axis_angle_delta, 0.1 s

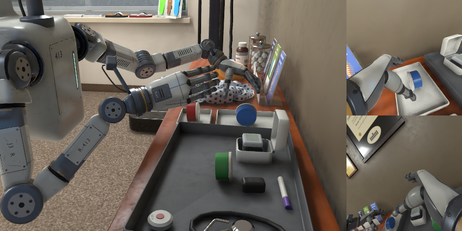R 426 16 277, 42 90 -7, 84 -36 40, 96, tips 15 -12 123, 21 106 124, 4 106 125, -13 107 122, -28 104 102. L 562 409 116, 19 -49 -85, -98 -2 -21, 96, tips 15 12 123, 21 -106 124, 4 -106 125, -13 -107 122, -28 -104 102. Camera 516 -793 505, -16 91 -38, 99 17 -1

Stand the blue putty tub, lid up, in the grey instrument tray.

left position: 0.4 -0.8 -1.4; rotation: -0.04 0.01 -1.00 0.5; gripper: 9.4; thumb: 0.0 -1.2 0.3; index: 0.0 0.6 0.2; middle: 0.0 0.4 0.1; ring: 0.0 0.5 0.0; little: 0.0 0.3 0.2
